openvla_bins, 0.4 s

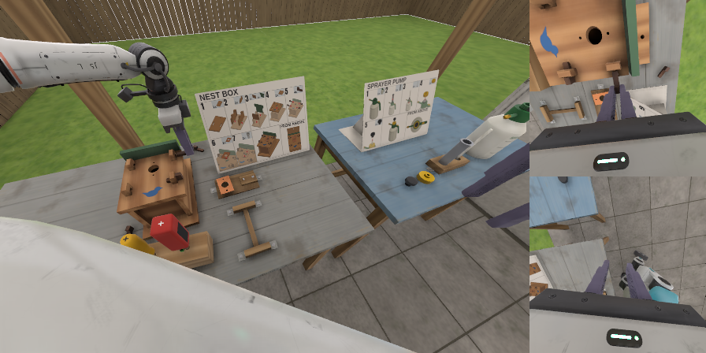R 340 43 267, 0 62 78, 2 78 -62, 40. L -252 -90 588, 0 62 78, -34 -74 59, 11. Base. Head 17 52. Camera 564, 0 -62 -78

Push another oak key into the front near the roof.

128 128 128 128 128 128 80 122 132 128 128 127 129 0 128 128 128 128 128
